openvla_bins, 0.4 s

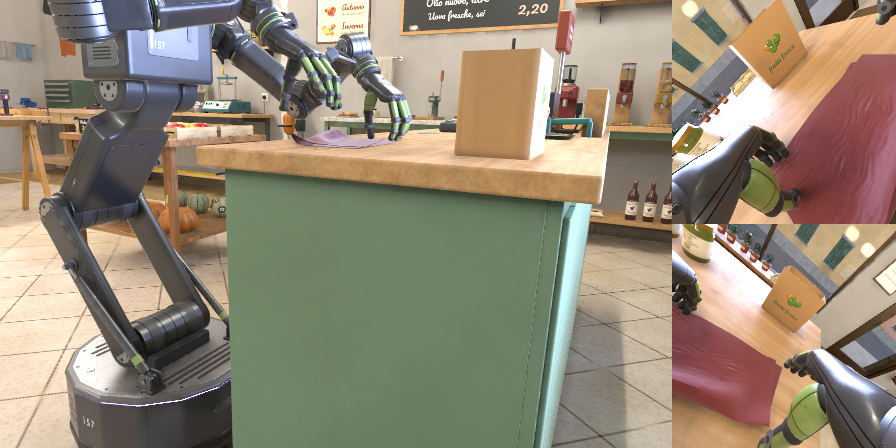R -50 -226 926, 4 98 21, 88 7 -47, 96, tips 15 -11 123, 21 105 124, 4 105 126, -13 106 121, -28 102 103. L 106 -207 1129, -2 97 23, -75 -17 64, 46, tips 15 -16 124, 21 -77 126, 4 -78 125, -12 -76 121, -28 -79 109. Camera 948, 2 -97 -23

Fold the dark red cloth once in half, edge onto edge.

128 128 128 128 128 128 255 128 128 128 128 128 128 128 128 128 128 128 128 128 128 128 132 129 125 128 128 128 0 129 108 122 128 143 125 128 140 127 128 136 128 128 136 128
